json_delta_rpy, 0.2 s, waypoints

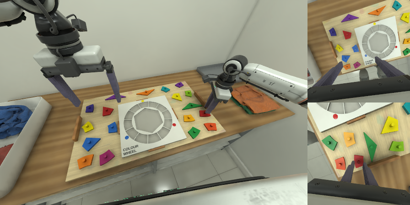R 461 -361 70, 0 0 -100, 94 -35 0, 32. L 416 146 262, 0 0 -100, 0 -100 0, 128. Base. Camera 148 -11 520, 66 -9 -74, -14 -99 0

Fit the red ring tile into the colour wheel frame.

{"right": {"position": {"x": -0.2, "y": -0.1, "z": -14.5}, "rotation": {"roll": 0.0, "pitch": 0.1, "yaw": 0.1}}, "left": {"position": {"x": 0.0, "y": -0.1, "z": 0.0}}}
